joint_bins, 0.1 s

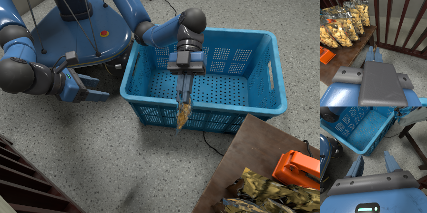R joints -23 66 54 45 -110 105, 620 170 514, -23 62 -75, 90 43 8, 60. L joints 30 43 94 47 -79 -50, 729 403 560, 89 -31 -33, -41 -87 -28, 6. Torso joints 10. Camera 1017 312 1042, -50 5 -87, 17 98 -4

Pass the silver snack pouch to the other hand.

129 131 125 130 128 130 163 128 126 132 139 118 129 0 128
